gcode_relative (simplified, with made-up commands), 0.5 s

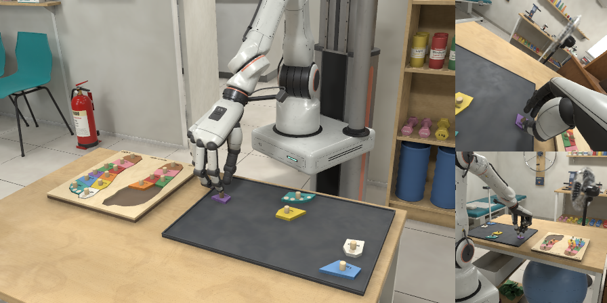R 562 247 63, 1 0 -100, 98 18 1, 16, tips 21 47 177, 34 85 178, 9 85 178, -14 57 94, -30 55 84. Camera 1140 1083 588, -53 -74 -40, -80 60 -4

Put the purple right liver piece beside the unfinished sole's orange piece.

G91 G1 X-0.5 Y0.8 Z-2.1 A0.0 B0.0 C0.0 S16.0
